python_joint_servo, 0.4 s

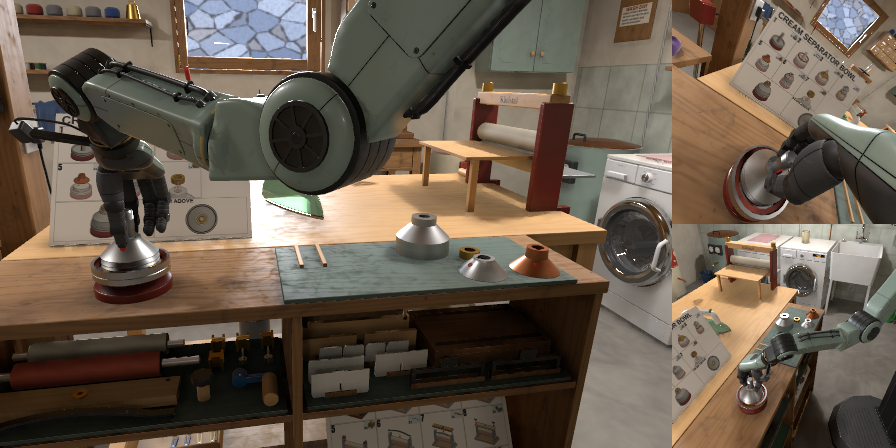R joints -25 34 68 -30 -81 54, 743 205 962, 0 -1 -100, 86 -51 0, 33, tips 30 37 149, 30 88 150, 5 91 150, -16 92 145. Torso joints 755. Camera -19 345 1199, 77 -56 -30, -58 -81 2
arm.servo_j([-0.432, 0.602, 1.184, -0.530, -1.411, 0.951])
arm.gripper.move(0.033)
arm.move_thumb(0.030, 0.037, 0.149)
arm.move_index(0.030, 0.088, 0.150)
arm.move_middle(0.005, 0.091, 0.150)
arm.move_ring(-0.016, 0.092, 0.145)
torso.move(0.755)

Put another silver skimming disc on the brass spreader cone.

arm.servo_j([-0.432, 0.600, 1.178, -0.531, -1.402, 0.956])
arm.move_thumb(0.030, 0.036, 0.149)
arm.move_middle(0.005, 0.092, 0.150)
